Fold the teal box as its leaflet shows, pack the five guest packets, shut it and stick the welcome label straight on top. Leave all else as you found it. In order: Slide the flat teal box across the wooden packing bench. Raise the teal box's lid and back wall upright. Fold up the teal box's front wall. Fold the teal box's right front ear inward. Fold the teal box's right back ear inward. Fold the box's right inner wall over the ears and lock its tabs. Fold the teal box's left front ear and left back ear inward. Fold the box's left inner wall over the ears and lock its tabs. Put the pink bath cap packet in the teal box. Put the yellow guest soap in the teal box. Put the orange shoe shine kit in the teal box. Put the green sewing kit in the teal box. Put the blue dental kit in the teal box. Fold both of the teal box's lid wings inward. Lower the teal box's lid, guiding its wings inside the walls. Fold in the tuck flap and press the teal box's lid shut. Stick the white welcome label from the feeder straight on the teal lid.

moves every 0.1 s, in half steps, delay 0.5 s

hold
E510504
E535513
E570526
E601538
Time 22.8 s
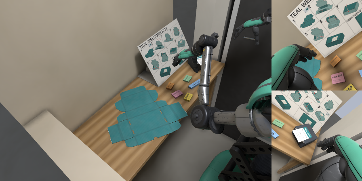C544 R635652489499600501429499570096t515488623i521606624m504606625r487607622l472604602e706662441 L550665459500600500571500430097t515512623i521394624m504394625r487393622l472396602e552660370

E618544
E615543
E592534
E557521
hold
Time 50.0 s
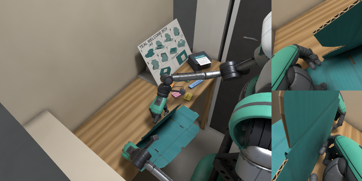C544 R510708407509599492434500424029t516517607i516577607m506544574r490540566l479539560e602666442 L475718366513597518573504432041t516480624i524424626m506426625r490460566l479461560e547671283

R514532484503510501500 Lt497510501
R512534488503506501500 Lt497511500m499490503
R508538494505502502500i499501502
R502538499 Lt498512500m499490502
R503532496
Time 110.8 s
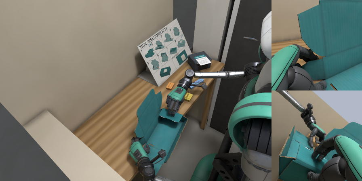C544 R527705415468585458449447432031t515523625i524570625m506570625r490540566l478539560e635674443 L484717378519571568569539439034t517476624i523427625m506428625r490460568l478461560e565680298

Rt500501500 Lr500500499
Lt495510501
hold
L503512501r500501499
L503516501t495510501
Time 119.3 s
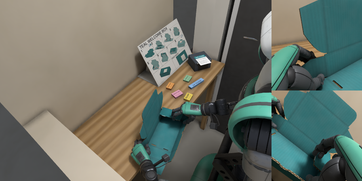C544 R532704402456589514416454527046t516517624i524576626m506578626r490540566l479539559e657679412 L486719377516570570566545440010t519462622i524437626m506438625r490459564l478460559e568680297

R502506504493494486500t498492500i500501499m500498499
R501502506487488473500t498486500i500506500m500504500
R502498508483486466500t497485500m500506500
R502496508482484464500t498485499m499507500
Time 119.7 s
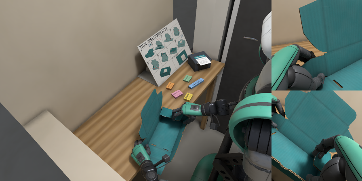C544 R533704402457589514415454527044t516518624i524576626m507577626r490540566l479539559e657679411 L486719377515569570567545441009t520461621i524437626m506438625r490459564l478460559e568681297

R499492507484484463500t499487499m499505500
R497492508484484463500m499504501
R493492508486484462500t501495500i500499500m500501501
R491492509487482464500t502516500i499494499m500494500r500500499l500500499
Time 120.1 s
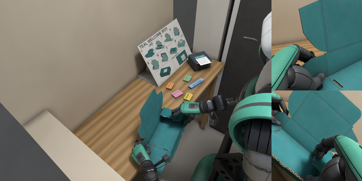C544 R533704402466594507410465526049t515515624i524579625m507578625r490540566l479539559e654679415 L486720377515570570567545441009t520461621i524436626m506438625r490459564l478460559e568681297

R492494511491476473500t503533497i499487498m500487498r500500497l501500497
R495498512495472485500t504544491i498481497m500481496
R497500513499468494500t500495501i500506501m500504502r500500501l500500501
R497498513499466498500t499480503m500512504l500500502
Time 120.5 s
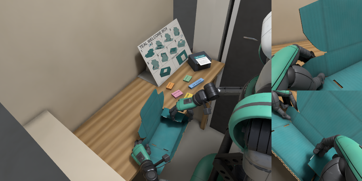C544 R534703404493600493402494517066t513502624i524582626m506583624r490540566l479539559e641681423 L486720377515570570567545441009t520461621i524436626m506438625r490459564l478460559e568681297

R495500513499464498500i502517501m500515503
R495502513499464498500i501507500m500512502r500500501l500500501
R494504514502464499500i500502500m500510501
R494504514500464500500i500499500m500509501
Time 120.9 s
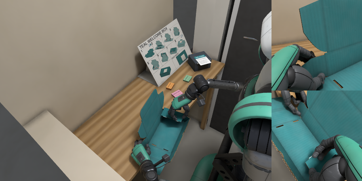C544 R534702405507599490400507501015t517537620i522567623m506569622r490540563l479539557e633680427 L486720377515570570567545441009t521461621i524436626m506438625r490459564l478460559e568681297

R494504514500464500500
R494504514500466500500
R495506512500468504500m500505502
R495508512497472508500
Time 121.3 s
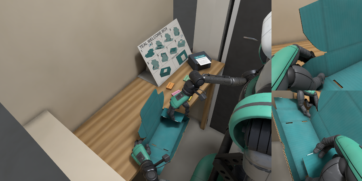C544 R534701408510599492403508477055t515512625i524584625m506580625r490540566l479539559e630678434 L486720377515570570567545441009t520461621i524436626m506438625r490459564l478460559e568681297

R496510511495476516500m500503502
R496512511493480521500
R498514510489482523500m499501501
R498514510487482524500m499501500
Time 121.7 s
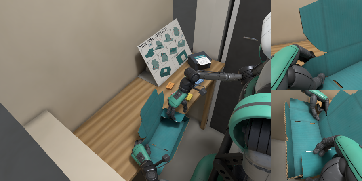C544 R533701410511599496412508454057t515511624i524582625m507584625r490540566l478539559e627676439 L486720377515570570567545441009t520461621i524436626m506438625r490459564l478460559e568681297

R498514510486482522500m499500500
R496514511486482522500m499499500
R496514511485482523500m499498500
R495514509486484520500m500498500
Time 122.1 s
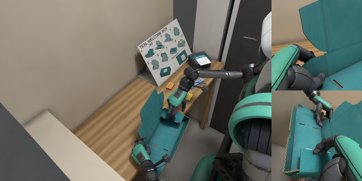C544 R532703412498600491422493438058t515511624i524582625m507586626r490540566l478539559e631674442 L486720377515570570567545441009t520461621i524436626m506438625r490459564l478460559e568681297

R496510506491490513500m500497499
hold
Rm500497499
Rm500497500
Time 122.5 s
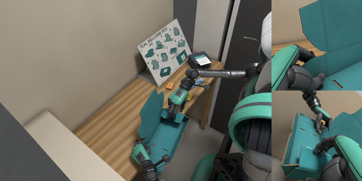C544 R531704413485597482432477431058t515511624i524582625m506586626r490540566l478539559e635674443 L486720377515570570567545441009t520461621i524436626m506438625r490459564l478460559e568681297

hold
Rm500497500
Rt500505500i500495500m500495500
R499502498 L500504500
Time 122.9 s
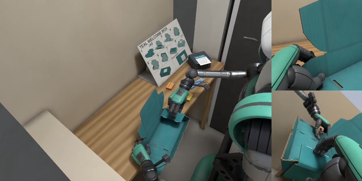C544 R531705414479594475439467428057t515511624i524582625m506584625r490540566l478539559e636674442 L486720377515570570567545441009t520461621i524436626m506438625r490459564l478460559e568681297

R498502496i500495500 L500502500
R498502496t500504500i500495500m500495500 L498500501
Rt500504500m500495500 L500500500
R500500496m500495500
Rm500495500 L499502498
R504502498t500499500i500499500m500498500
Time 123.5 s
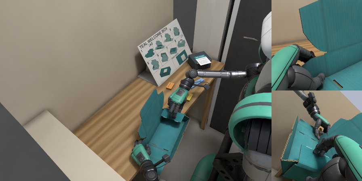C544 R530705414478594475438467428052t515514625i524579625m506583625r490540566l478539559e636674442 L486720377515570570567545441009t520461621i524436626m506438625r490459564l478460559e568681297

R503502501t501511498i499495499m500495499r500500499l501500499 L496502502500502500500
R501502502t502522495i499489498m500490497r500500497l501500497 L494502505500504500500
R496502502t502525494i499487498m500488497 L489502510500506500500
R495502503t501516496i499492499m500493498r500500497 L486504513500506500500
